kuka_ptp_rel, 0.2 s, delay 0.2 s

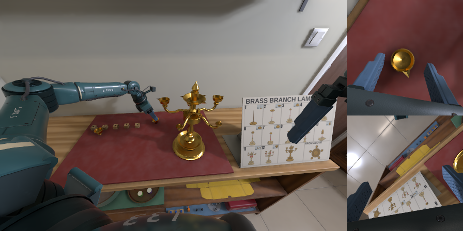R joints 139 43 -100 114 -48 97 -109, 319 -149 343, 0 0 -100, 0 100 0, 110. L joints 98 66 -112 84 -74 54 -26, 547 381 76, 33 -26 -91, -62 -79 0, 62. Torso joints 344. Base. Head 26 37. Camera 107 38 486, 72 35 -60, 44 -90 0

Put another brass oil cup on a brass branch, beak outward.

L: PTP_REL {A1 -1.86, A2 -0.89, A3 -0.02, A4 -1.18, A5 0.26, A6 -1.65, A7 -0.69}
